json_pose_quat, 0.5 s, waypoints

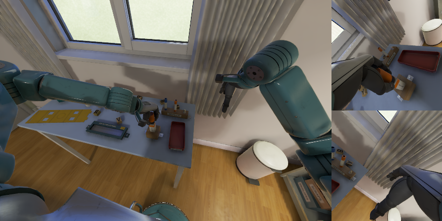R 565 -107 247, 0 0 -100, 100 0 0, 96, tips 15 -12 123, 21 106 124, 4 106 125. L 465 184 124, -1 1 -100, -95 32 1, 21, tips 15 -30 124, 24 -65 125, 6 -66 125. Base. Camera 166 23 547, 66 20 -73, 29 -96 0
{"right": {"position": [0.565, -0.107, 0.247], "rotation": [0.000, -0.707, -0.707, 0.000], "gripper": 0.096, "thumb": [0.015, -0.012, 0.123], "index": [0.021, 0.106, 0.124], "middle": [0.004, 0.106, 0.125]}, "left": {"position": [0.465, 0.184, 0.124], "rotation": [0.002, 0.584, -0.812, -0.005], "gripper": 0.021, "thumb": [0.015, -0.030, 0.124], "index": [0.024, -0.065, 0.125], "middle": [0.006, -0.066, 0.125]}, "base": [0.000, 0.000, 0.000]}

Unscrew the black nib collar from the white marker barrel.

{"left": {"position": [0.467, 0.184, 0.126], "rotation": [0.000, 0.913, -0.409, 0.001], "gripper": 0.006, "thumb": [0.017, -0.048, 0.118], "index": [0.023, -0.056, 0.122], "middle": [0.005, -0.058, 0.122]}}
